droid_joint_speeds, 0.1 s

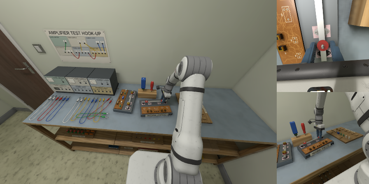R joints 5 39 100 11 44 -112, 608 -21 63, -2 13 -99, 99 15 0, 34. Torso joints 531. Base. Camera 6 157 717, 73 6 -68, 9 -100 0

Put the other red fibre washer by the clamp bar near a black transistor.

[0.00, 0.00, 0.00, 0.00, 0.00, 0.00, 0.62, 0.000, 0.000, 0.000, 0.00]
